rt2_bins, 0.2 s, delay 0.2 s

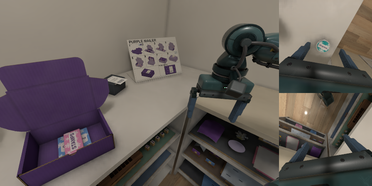R 325 -306 146, -1 1 -100, 42 91 0, 110. L 481 432 45, -1 0 -100, -58 81 0, 92. Base. Camera 116 -25 393, 82 -23 -52, -27 -96 0

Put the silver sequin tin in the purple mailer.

0 128 128 128 128 128 128 0 133 127 122 128 128 128 41 128 128 128
